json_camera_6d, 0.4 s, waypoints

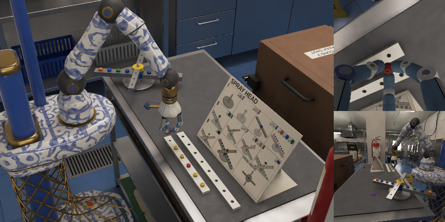R 12 76 1744, 1 79 61, 57 -51 64, 11, tips 0 -17 145, 11 5 146, -11 6 146. Base. Camera 1206, 0 -79 -61
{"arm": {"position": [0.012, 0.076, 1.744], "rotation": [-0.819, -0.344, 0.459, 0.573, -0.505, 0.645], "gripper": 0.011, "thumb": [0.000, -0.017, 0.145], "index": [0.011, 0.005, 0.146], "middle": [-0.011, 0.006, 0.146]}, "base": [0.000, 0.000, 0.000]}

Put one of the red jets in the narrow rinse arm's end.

{"arm": {"position": [0.012, 0.074, 1.743], "rotation": [-0.820, -0.346, 0.457, 0.573, -0.504, 0.647], "gripper": 0.000, "thumb": [0.000, -0.013, 0.143], "index": [0.004, 0.002, 0.143], "middle": [-0.004, 0.003, 0.143]}, "base": [0.000, 0.000, 0.000]}
